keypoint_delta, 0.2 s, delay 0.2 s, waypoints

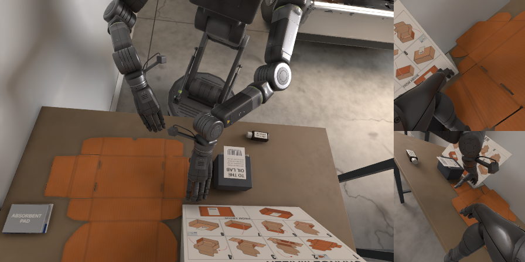R -81 710 389, 10 99 6, 44 0 -90, 96, tips 15 -13 123, 21 104 125, 4 107 125, -13 107 122, -29 105 102. L 57 747 169, -5 100 1, 7 0 100, 96, tips 15 36 107, 21 -130 107, 4 -130 108, -12 -131 105, -31 -125 84. Base. Camera 1570, 9 90 42, 99 -10 0

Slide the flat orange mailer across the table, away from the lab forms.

R499500500500500499500499499t501500500i500502499m500500500r500500500l500500500 L500524498500500500500500500t500500500i500500501m500501500r500500499l500500500 B500500500
